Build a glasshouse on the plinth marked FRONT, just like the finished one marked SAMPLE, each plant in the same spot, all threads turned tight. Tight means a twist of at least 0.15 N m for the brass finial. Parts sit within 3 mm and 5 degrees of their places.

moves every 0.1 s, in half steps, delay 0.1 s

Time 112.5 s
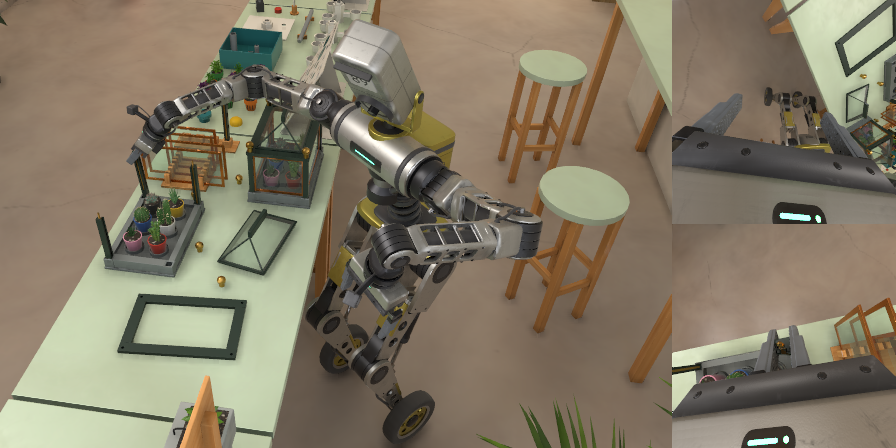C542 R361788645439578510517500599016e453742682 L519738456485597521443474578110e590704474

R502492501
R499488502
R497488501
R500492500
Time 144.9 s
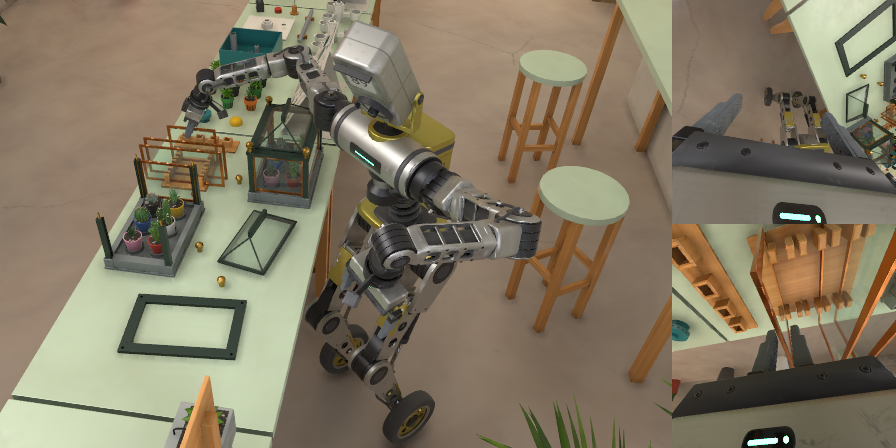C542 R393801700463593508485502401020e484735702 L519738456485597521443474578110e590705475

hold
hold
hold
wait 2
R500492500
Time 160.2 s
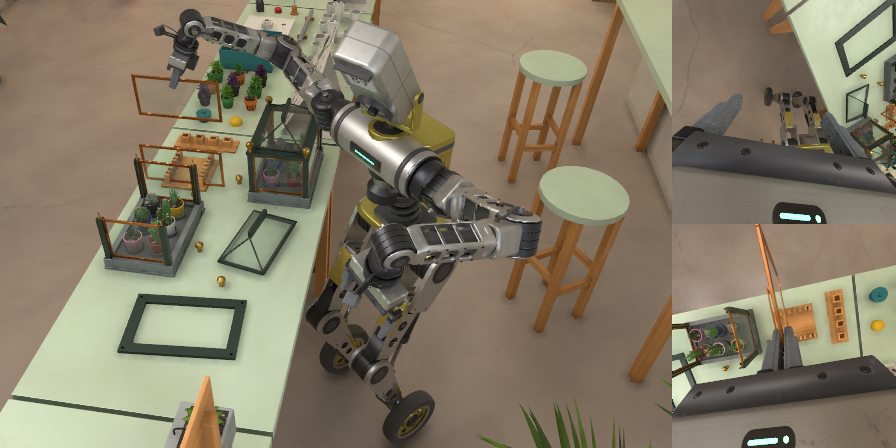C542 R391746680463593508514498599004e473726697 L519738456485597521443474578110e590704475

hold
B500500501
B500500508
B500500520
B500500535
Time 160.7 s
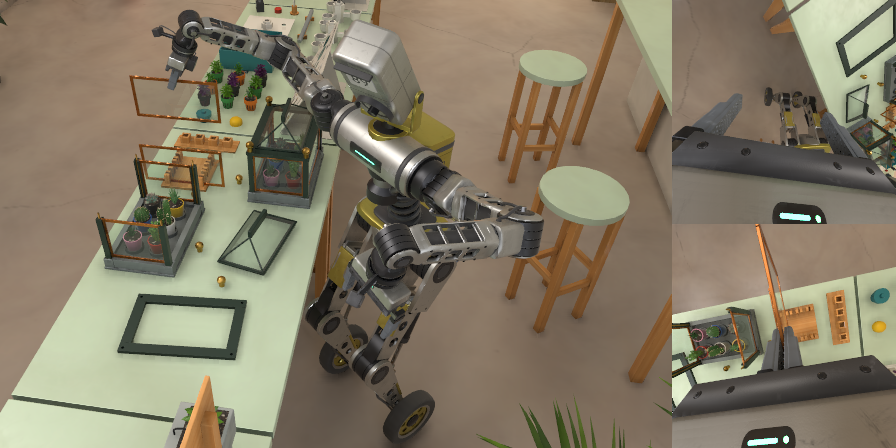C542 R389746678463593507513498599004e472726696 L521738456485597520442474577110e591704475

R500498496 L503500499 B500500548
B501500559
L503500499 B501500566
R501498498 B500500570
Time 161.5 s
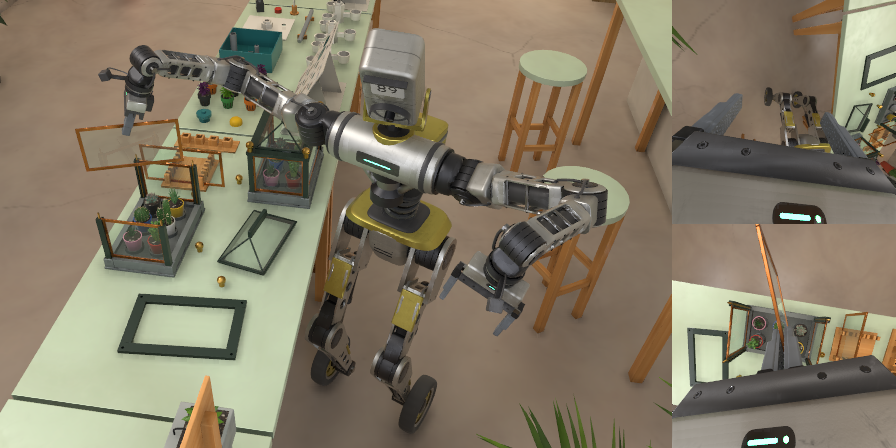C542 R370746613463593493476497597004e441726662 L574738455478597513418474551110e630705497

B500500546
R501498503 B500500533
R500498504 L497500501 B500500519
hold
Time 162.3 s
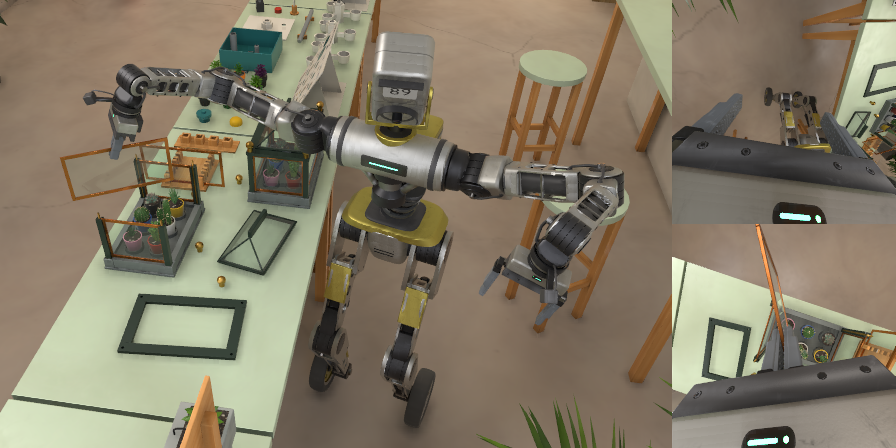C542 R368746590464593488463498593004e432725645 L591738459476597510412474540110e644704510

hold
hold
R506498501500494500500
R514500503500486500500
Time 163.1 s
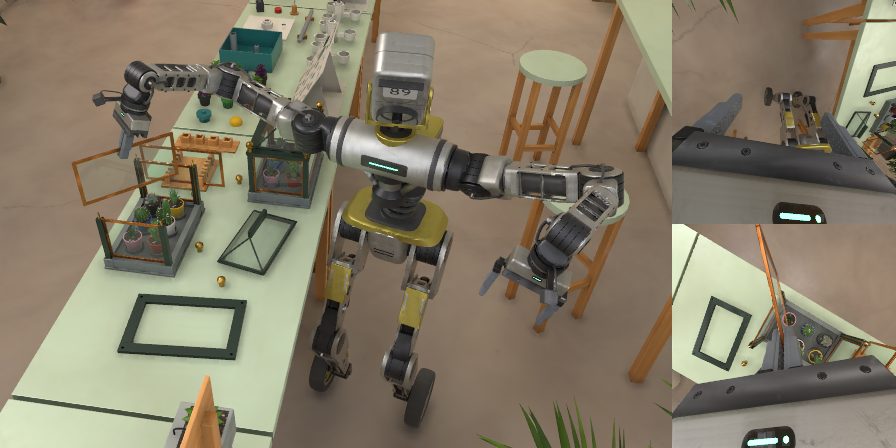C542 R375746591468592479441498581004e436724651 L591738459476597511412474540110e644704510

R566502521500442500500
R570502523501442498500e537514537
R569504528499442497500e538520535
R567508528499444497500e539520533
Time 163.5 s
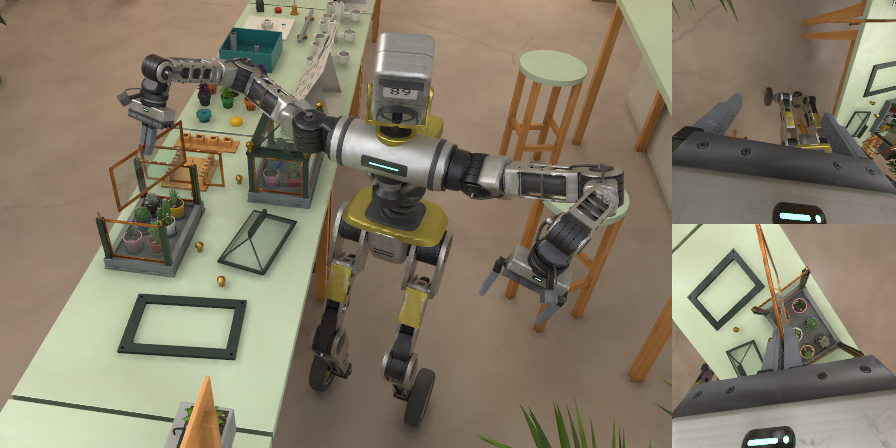C542 R390747596481592467412499548004e445725660 L591738459476597511412474540110e644704510

R558516528501454498500
R545522523501466498500
R527522513500480500500
R510518506500492500500
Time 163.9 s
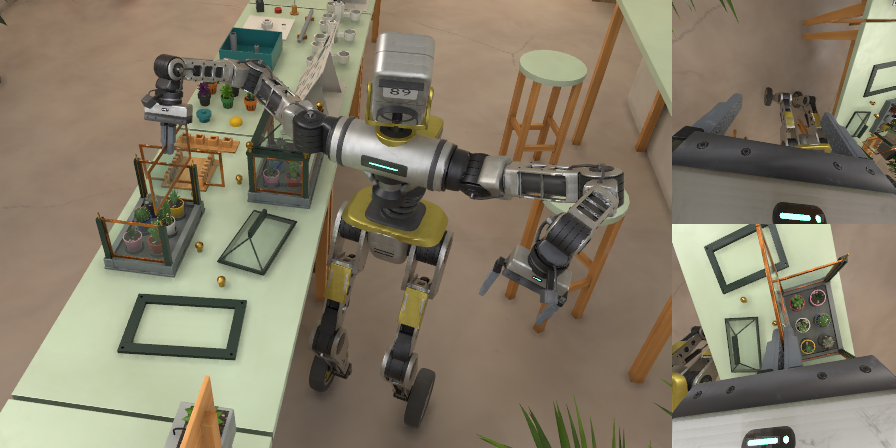C542 R401751601493592463402500519004e453729666 L591738459476597511412474539110e644704510

R503510502
hold
R500500500500500500500
hold
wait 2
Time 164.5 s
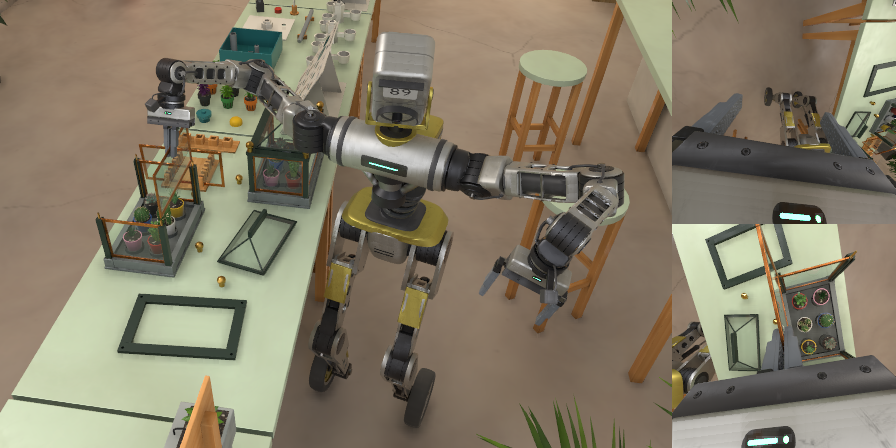C542 R402753601493592463401499517004e454730667 L591738459476597510412474540110e644704510

hold
R501502503500498500500
R501506503
R501508503
R499510502
R500510500
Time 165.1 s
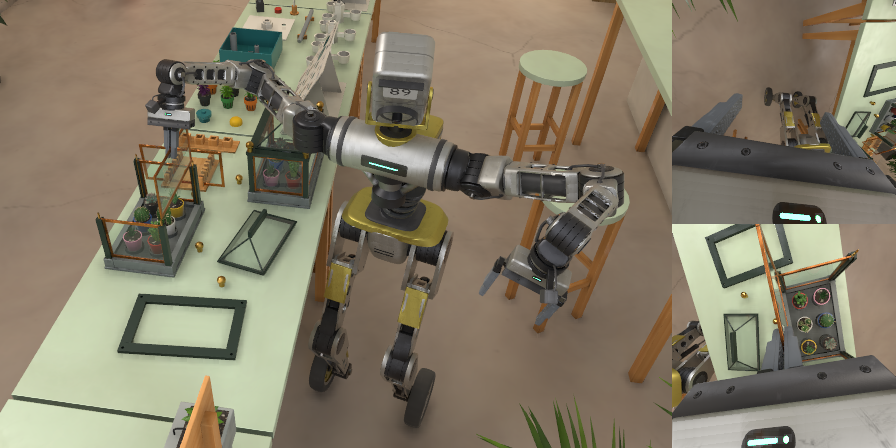C542 R402754602494592462401500516004e455730668 L591738459476597510412474540110e644704510

R500510500
R502510501
R502510501
R500510500
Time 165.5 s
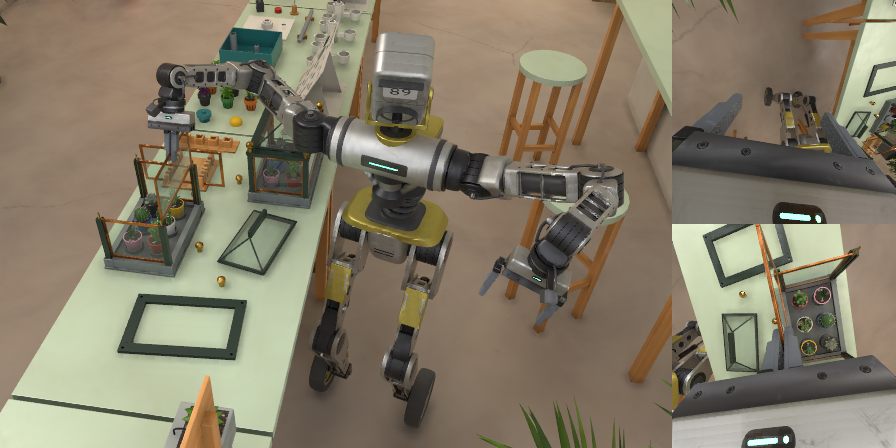C542 R402757602494592463401499516004e456731668 L591738459476597510412474540110e644704510

R500510500
R500508500
R500508500
R500510500
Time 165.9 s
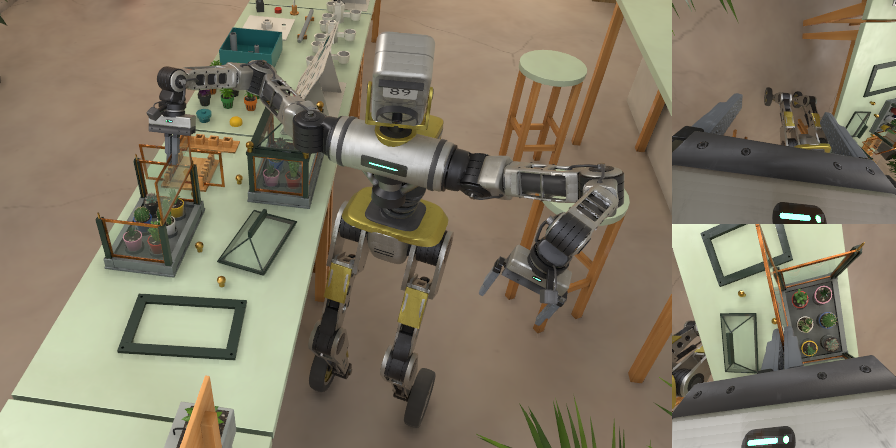C542 R402759602494592463401500516004e456731669 L591738459476597510412474540110e644704510

R500510500
R500508500
R500504500
hold
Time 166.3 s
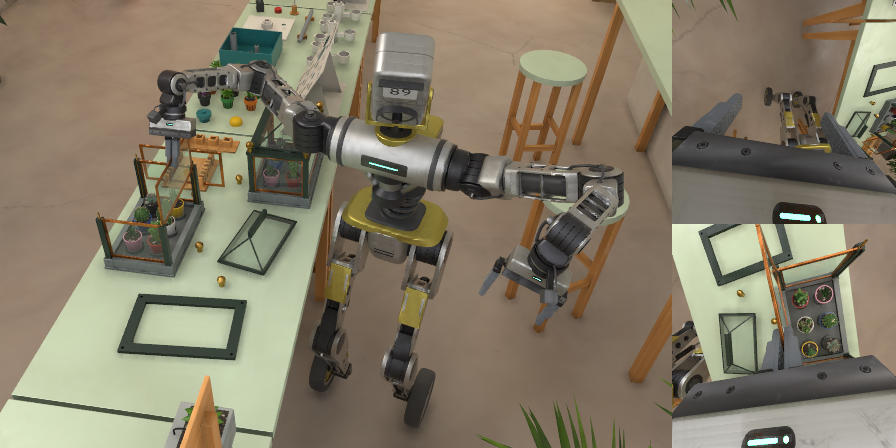C542 R402762602494592463401500516004e457731669 L591738459476597510412474540110e644704510

R502500501
hold
hold
R500498500
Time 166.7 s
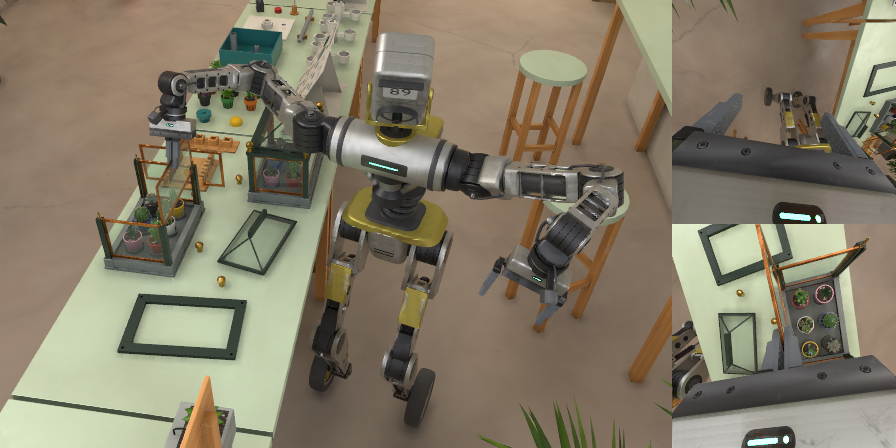C542 R402762602494592463401499516004e457731669 L591738459476597510412474540110e644704510

R500500500
R500508500
R500520500e500508500
R500538500e503514504
R500554500
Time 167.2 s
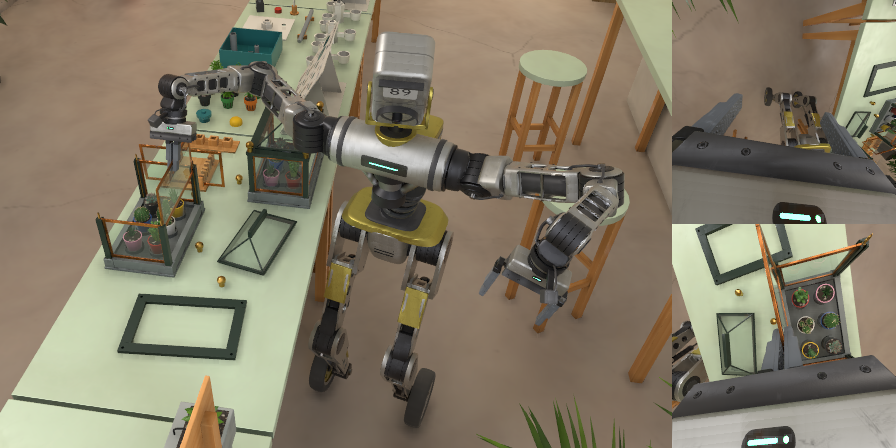C542 R402766602494592462401499516004e457732669 L591738459476597510412474540110e644704510

R499562502
R500564500
R502566501
R502564501e505512503
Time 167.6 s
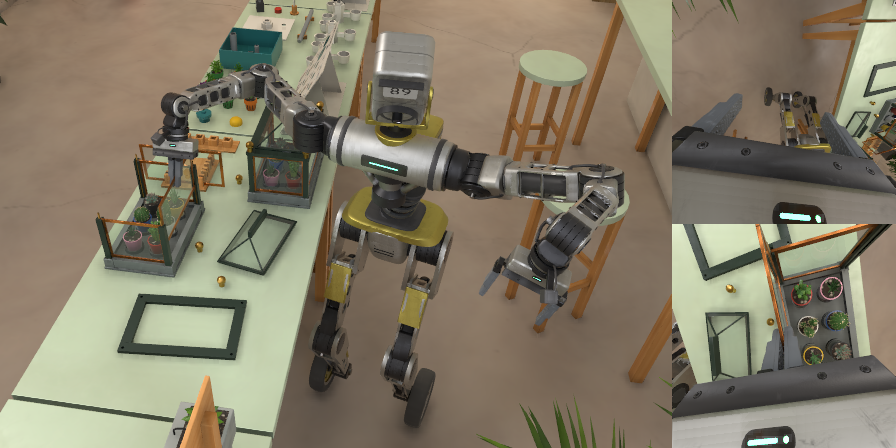C542 R401780602494592462401500516004e459734670 L591738459476597510412474540110e644704510

R500556500e500514500 Le498506499
R500544500e500508500
R500532500e500502500
R500522500e500504500
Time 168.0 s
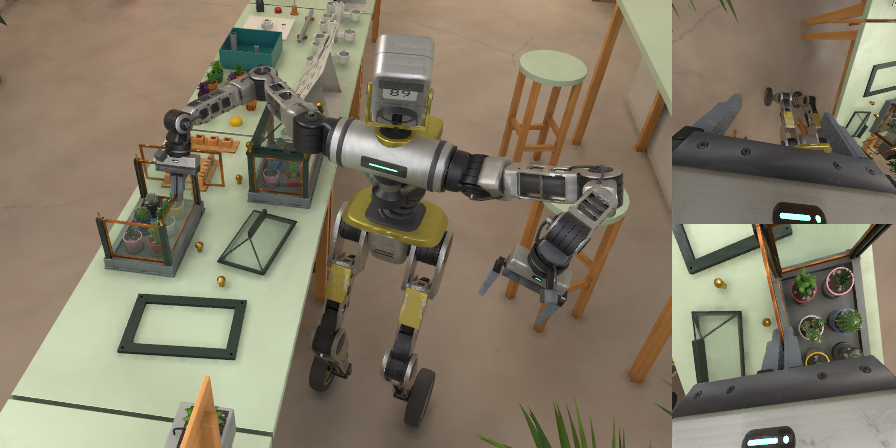C542 R402792602494592462401500516004e459737670 L591738459476597510412474540110e643705510

R500512500e500502500
R500506500e500502500
Re502502501
R499506502
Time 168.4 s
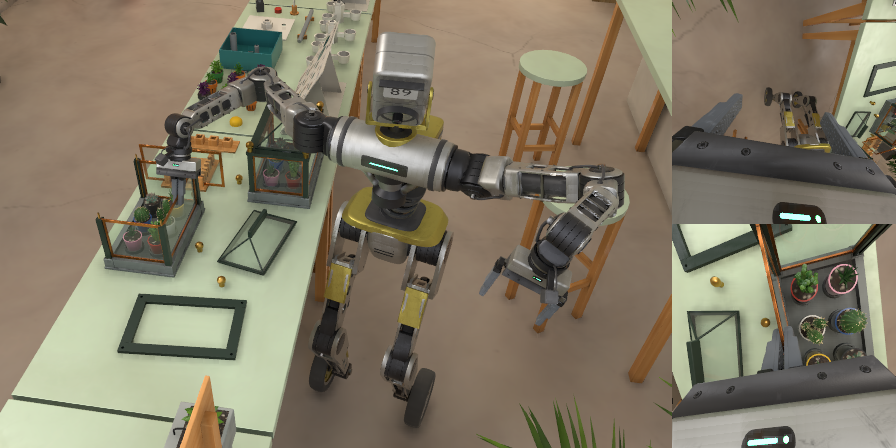C542 R402794602493592463401499516004e459737670 L591738459476597510412474539110e644705510

hold
hold
R500500500
hold
hold
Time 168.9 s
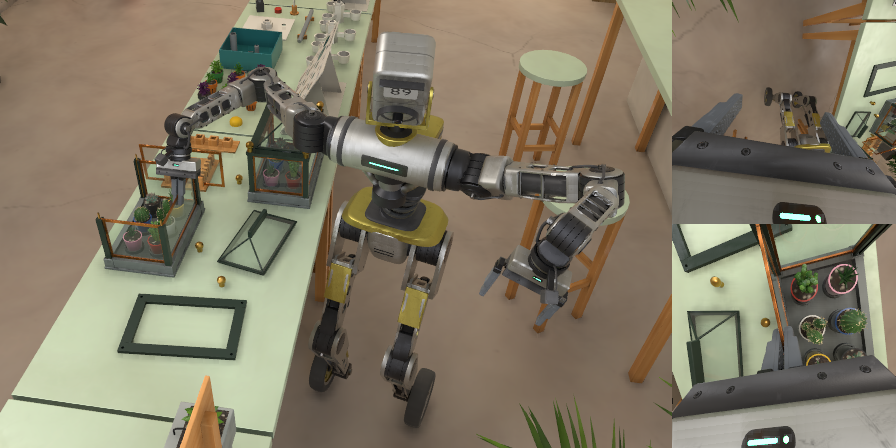C542 R401794602494592463401500516004e459737670 L591738459476597511412474539110e644705510

hold
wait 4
R500498500500500500513
R500500500
hold
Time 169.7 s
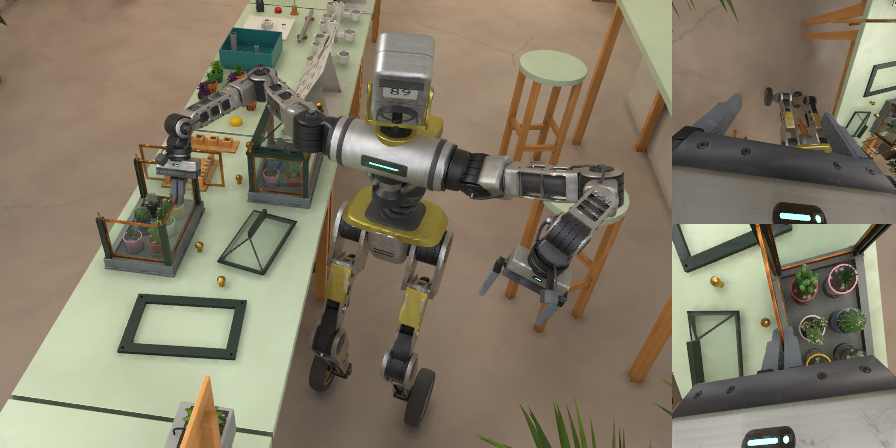C542 R401794602494592463401500516012e459737670 L591738459476597510412474540110e644705510

hold
hold
hold
hold
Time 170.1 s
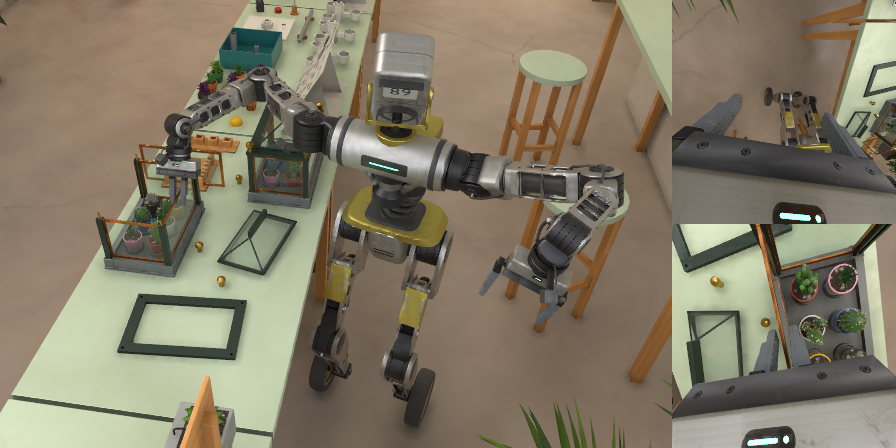C542 R401794602494593463401500516017e459737670 L591738459476597510412474540110e644705510

hold
R500494504
R501484510
R503466515
R503446523
R497438533503508499500e517488510
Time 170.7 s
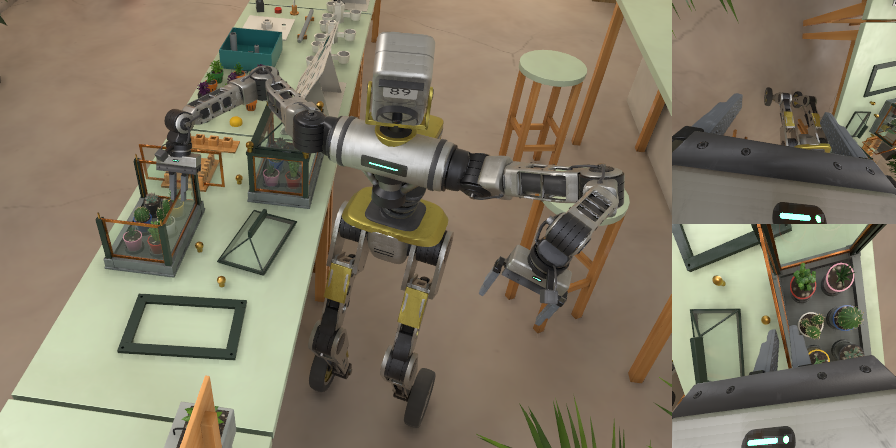C542 R402790604493592463401499516017e460736671 L591738459476597510412474540110e644705510

R487440543505518498503e514486508
R475458561508534498500e513484505
R462482584512550495500e515480506
R458504603516564493500
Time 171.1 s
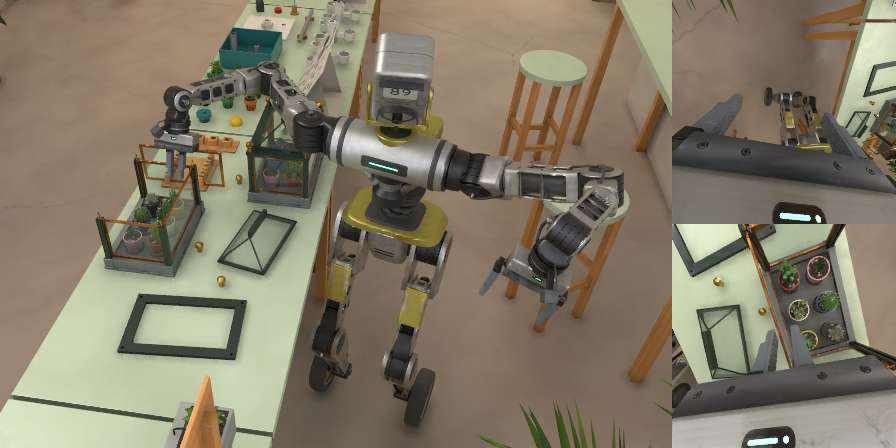C542 R399778614489594467405499530020e464733673 L591738459476597510412474540110e644704510

R461514614517572491500
R472520619515578490500
R480524622514580487500e504482500
R490526620514584483500e495488497
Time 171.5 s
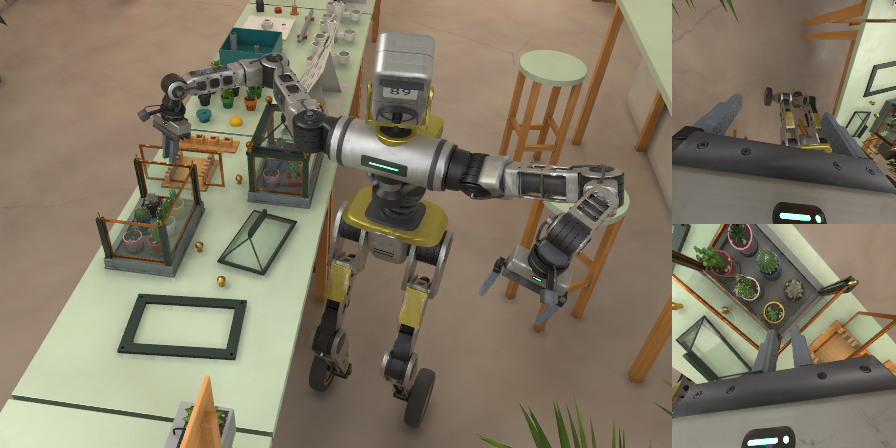C542 R391780638483598486433500574020e467727673 L591738459476597511412474539110e644705510

R500530615511586481500
R509530599508580482500
R511528578504568484500
R508522551502548488500
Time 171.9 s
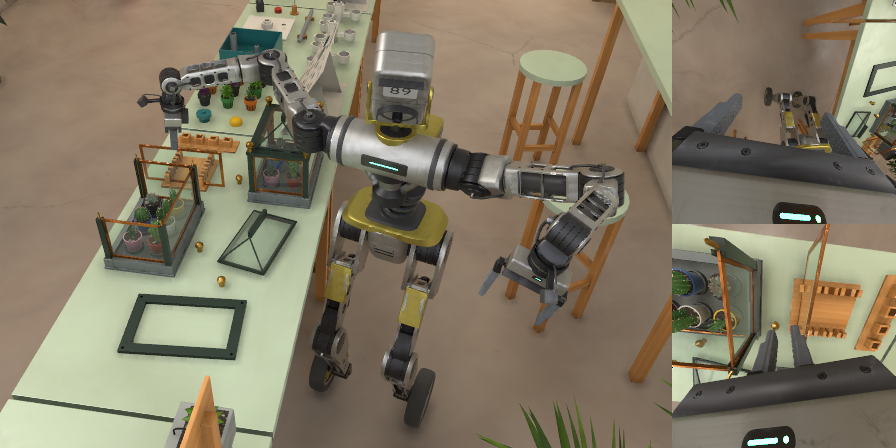C542 R391786663494600501489498599020e465724673 L591738459476597510412474540110e644704510

R505514528501528494500
R501506510501512498500
hold
hold
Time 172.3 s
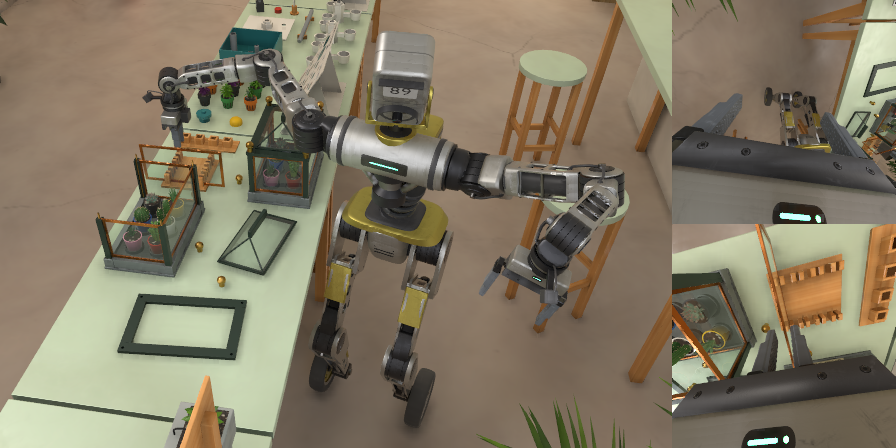C542 R392789670500600503515497599020e463724672 L591738459476597510412474540110e644704510

hold
R500500500
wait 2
R500512500
R500528500e497518501
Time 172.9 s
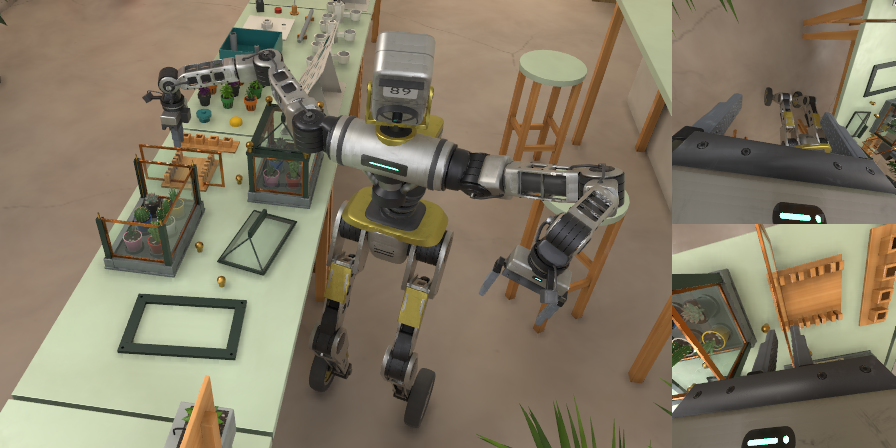C542 R392790670500600503514497599020e463724672 L591738459476597510412474540110e644704510

R502544501
R502552501
R499542502
R499526502
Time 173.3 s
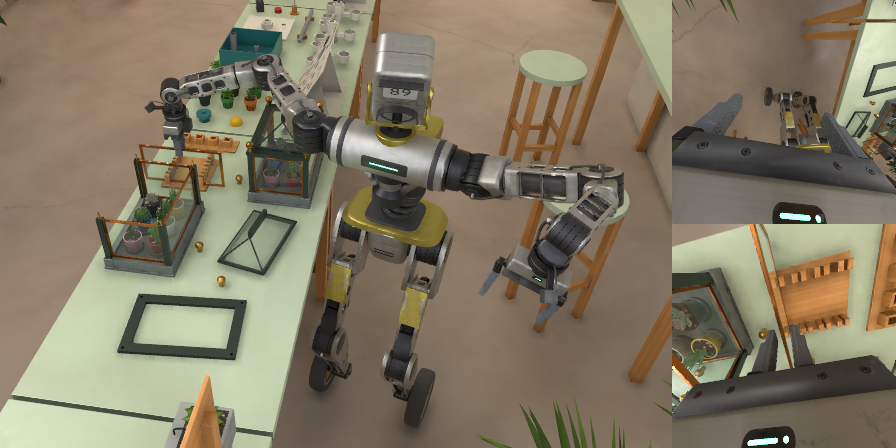C542 R392799670500600503514497599020e463728672 L591738459476597510412474540110e644705510

R500510500501500498500
hold
R500500500
hold
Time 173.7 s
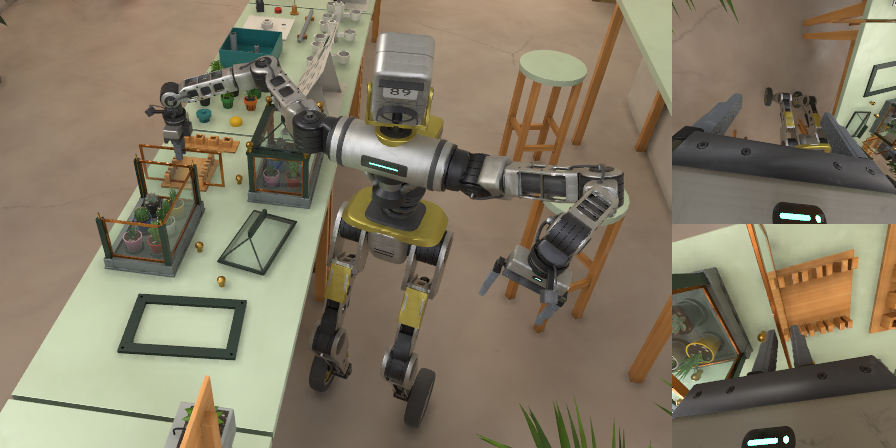C542 R392801670501600503514497599020e462729671 L591738459476597510412474540110e644705510

R500500500500500500480
hold
hold
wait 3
R500492500
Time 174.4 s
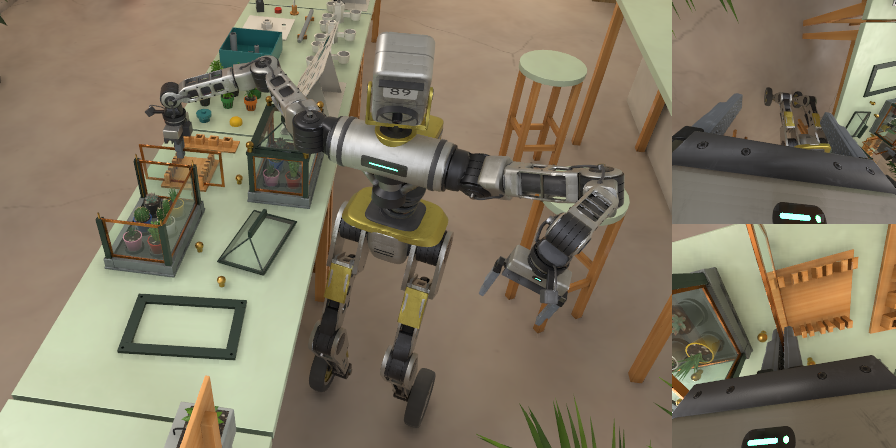C542 R392801670501600503514497599004e462729671 L591738459476597510412474540110e644705510

R500480500
R501462498
R501442498e508482502
R498424495499502502500e506478501
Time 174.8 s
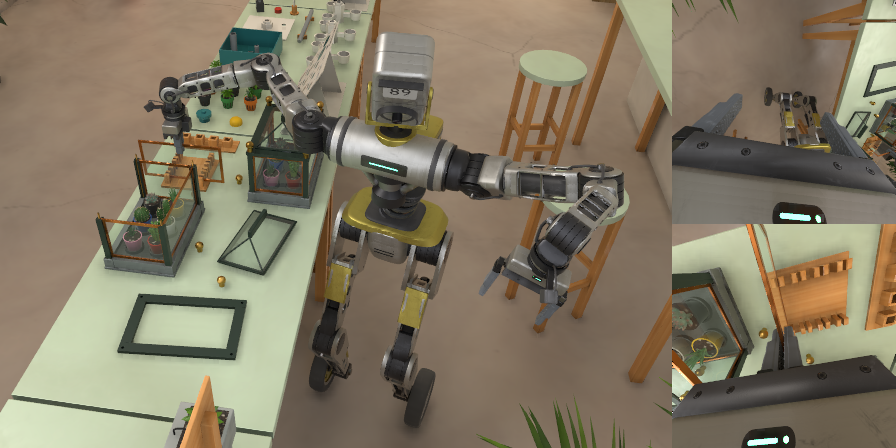C542 R392796670501600503514497599004e462727671 L591738459476597510412474540110e644705510

R496412491499506502500e504468497
R491400479500514500500e492462491
R485394469500522500500
R478392458500532500500
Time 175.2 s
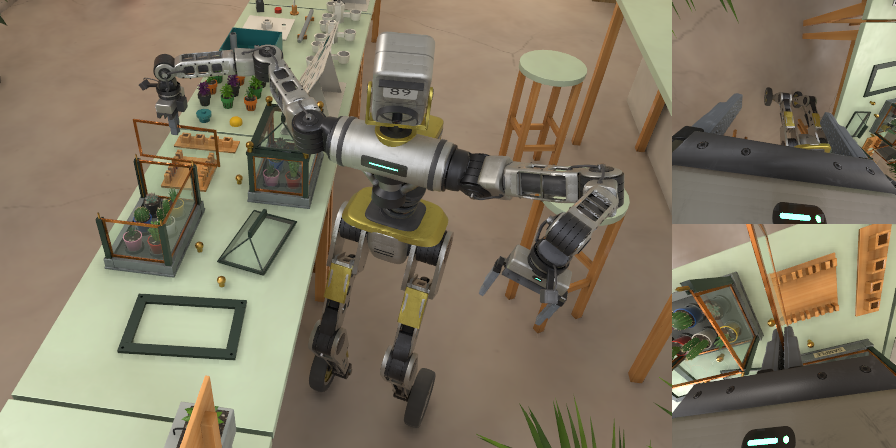C542 R391775667501600503522497597004e463721671 L591738459476597510412474540110e644705510

R475394451500538500500
R471406442498544499500
R467422436497548501500
R462448428499554502500e455482461
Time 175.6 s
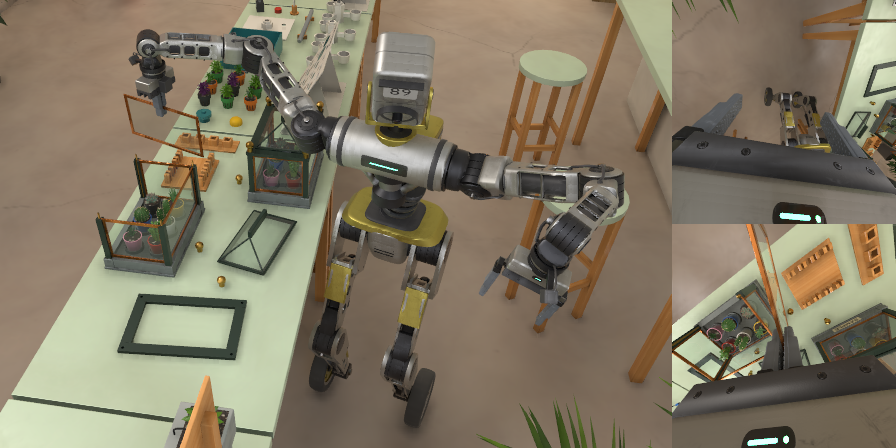C542 R385754655502600502551498586004e456711664 L591738459477597510412474540110e644705510

R460470425499558502500e452492459
R456488420500562500500e450498454
R455496417499564502500
R455498417499564502500
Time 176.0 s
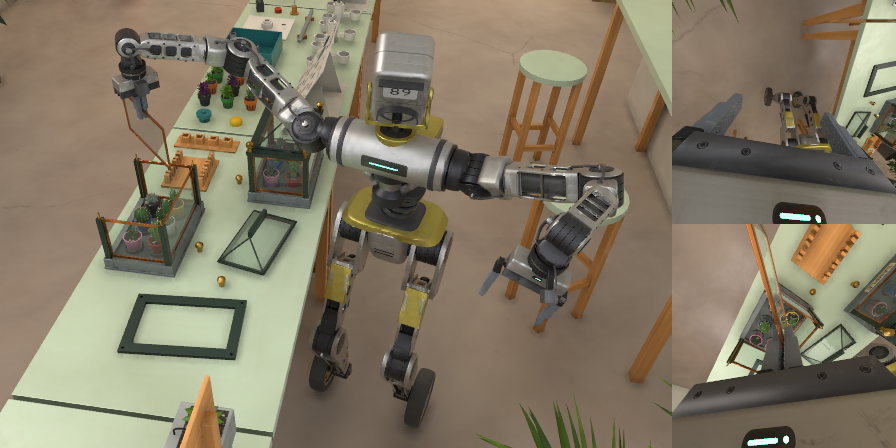C542 R375748638502600501583498555004e445708655 L591738459476597510412474539110e644705510

R455498417499564502500
R456500420499562502500
R459504426501558503500
R465512439499550502500
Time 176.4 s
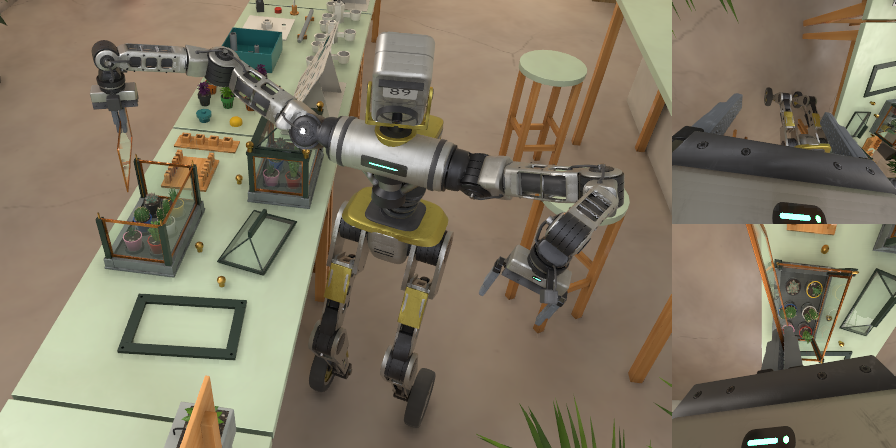C542 R366748620501600500599499511004e434709642 L591738459477597510412474540110e644705510

R472520452499540502500
R481520469499526502500
R491518483500512500500
R497510494
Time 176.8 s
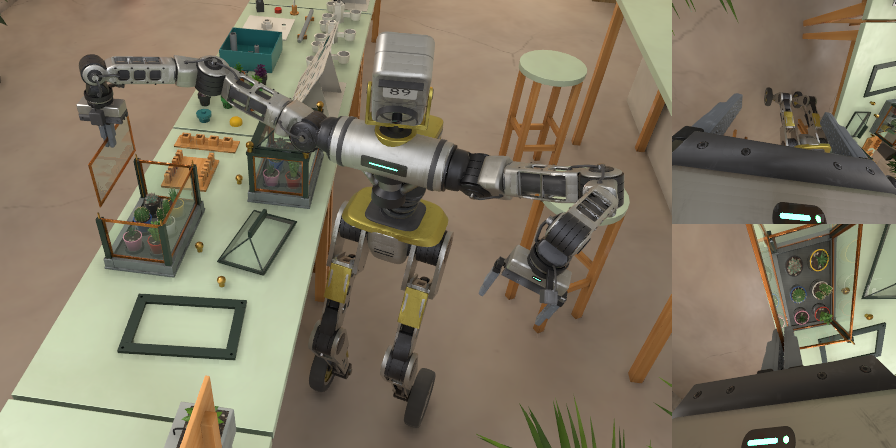C542 R360753611500600500599500485004e428710633 L591738459477597510412474540110e644705510

hold
hold
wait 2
R500498500
hold
